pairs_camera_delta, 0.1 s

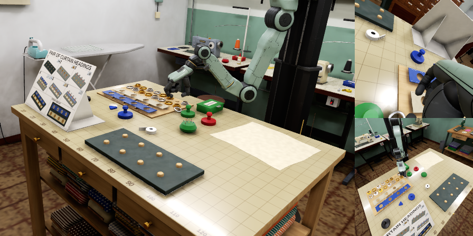R -2 -104 1635, -7 92 38, -95 6 -32, 25, tips 22 26 129, 22 87 131, 8 52 89, -13 49 80. Base. Camera 595, 7 -92 -37

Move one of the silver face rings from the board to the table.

position x=+2 y=+1 z=+3 rotation rx=+0.4 ry=-8.2 rz=-3.6 grip=+5 thumb thumb_x=+0 thumb_y=-3 thumb_z=+1 index index_x=-1 index_y=+3 index_z=+1 middle middle_x=+0 middle_y=+0 middle_z=+0 ring ring_x=+0 ring_y=+0 ring_z=+0 | base forward=+0 left=+0 turn_left=+0.0
